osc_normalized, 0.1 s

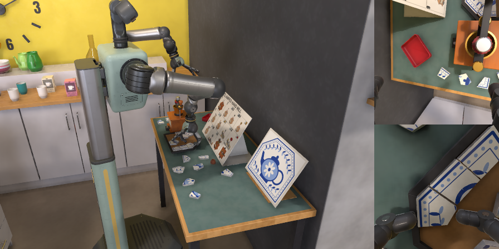R 391 28 34, -4 3 -100, -68 74 4, 43, tips 0 -32 129, 23 102 129, 0 29 130, -23 103 129. L 493 357 324, 28 -21 -94, -93 16 -32, 126, tips 0 76 145, 23 -103 129, 0 -74 147, -23 -103 129. Base. Camera -192 -1390 903, 33 83 -44, 92 -38 -3

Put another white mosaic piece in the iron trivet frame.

[-0.011, -0.023, 0.027, 0.008, -0.006, 0.200, 0.32, 0.000, 0.008, 0.000, 0.000, 0.000, 0.000, 0.000, 0.000, 0.000, 0.000, 0.000, 0.000, 0.000, 0.000, 0.000, 0.000, 0.000, 0.000, -1.00, 0.000, 0.000, 0.000, 0.000, 0.000, 0.000, 0.000, 0.000, 0.000, 0.000, 0.000, 0.000, 0.000, 0.000, 0.000]
